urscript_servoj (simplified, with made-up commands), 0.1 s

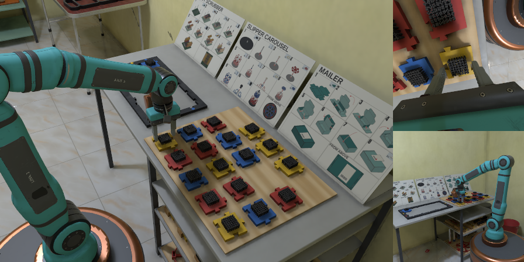R joints -2 -11 129 0 62 -74, 496 17 51, 0 0 -100, -97 24 0, 58. Camera -84 -807 893, 52 58 -63, 76 -66 2
servoj([-0.0406, -0.1968, 2.2543, -0.0012, 1.0833, -1.2905])
rq_move(120)

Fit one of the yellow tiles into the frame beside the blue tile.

servoj([-0.0413, -0.1863, 2.2742, -0.0012, 1.0513, -1.2897])
